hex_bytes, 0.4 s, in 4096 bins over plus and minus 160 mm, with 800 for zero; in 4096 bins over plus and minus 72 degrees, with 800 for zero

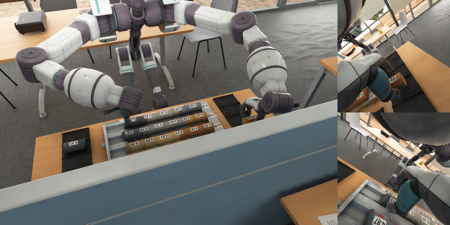R -213 783 764, -3 100 9, -31 -10 95, 49, tips 22 23 153, 30 92 154, 6 93 155. L 380 799 747, -2 100 2, 28 2 -96, 41, tips 21 -26 153, 29 -87 155, 6 -87 154. Base. Camera 873, -1 71 71, 100 1 0

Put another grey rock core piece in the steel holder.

D2170078C7FF8018089788008008008008008008008008003B57A16B57FB7F0542C87800800800800800800800800800800800800
